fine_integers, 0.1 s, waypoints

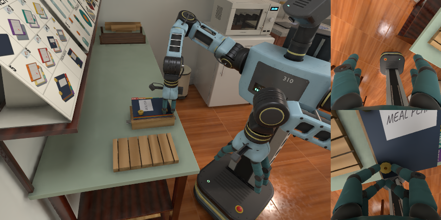R 402 -296 887, -1 0 -100, -70 -72 1, 19, tips 19 -18 131, 19 17 131, -19 5 127, -19 -8 127. L 500 114 982, 0 0 -100, 0 -100 0, 112, tips 19 66 131, 19 -66 131, -19 -66 131, -19 66 131. Base. Camera 900 213 1449, -53 -57 -62, -76 65 6
40211,-29596,88736,29059,-11834,-68,1851,1870,-1754,13083,1857,1717,13105,-1857,454,12711,-1857,-757,12734,50014,11391,98171,-31392,6,30,11170,1857,6612,13103,1857,-6613,13101,-1857,-6613,13101,-1857,6615,13100,0,0,0

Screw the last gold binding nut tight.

40931,-29220,88770,26080,-17499,-16,402,1888,-655,12687,1857,-146,12369,-1857,-248,12362,-1857,-60,12403,50010,11369,98199,-31405,6,16,11170,1857,6612,13103,1857,-6613,13101,-1857,-6613,13101,-1857,6616,13100,-64,-12,5
